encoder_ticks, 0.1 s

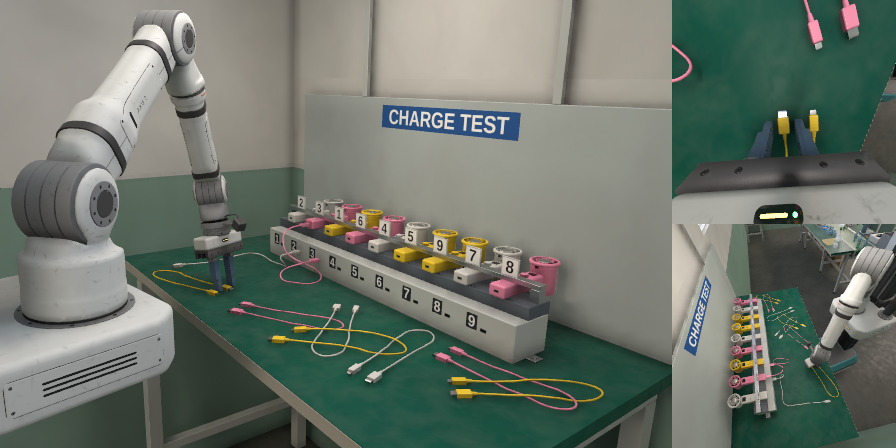R joints -32 46 109 -18 30 130, 495 228 14, 3 -16 -99, -99 -13 -1, 31. Torso joints 534. Base. Camera -268 -822 472, 72 66 -23, 68 -73 2
1688,2573,3289,1842,2385,3530,31,534,0,0,2048

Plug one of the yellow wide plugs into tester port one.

1689,2576,3288,1841,2384,3531,0,533,0,0,2048
